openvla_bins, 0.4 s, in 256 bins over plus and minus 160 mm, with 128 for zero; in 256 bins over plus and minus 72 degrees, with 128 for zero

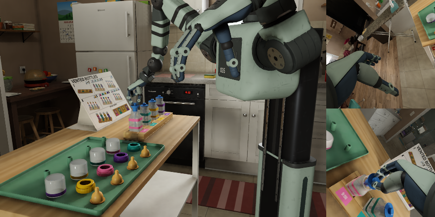R -132 -27 1340, 2 98 22, -99 -1 14, 10, tips 13 27 104, 20 48 105, 5 49 105, -8 36 46. L 68 -56 446, 2 97 23, 96 -7 26, 81, tips 13 10 103, 18 -89 104, 3 -90 105, -11 -90 102. Base. Camera 442, -1 -97 -23

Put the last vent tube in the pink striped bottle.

128 143 132 128 128 128 0 128 128 128 128 128 128 128 128 128 128 128 128 128 128 128 128 128 128 255 128 128 128 128 128 128 128 128 128 128 128 128 128 128 128
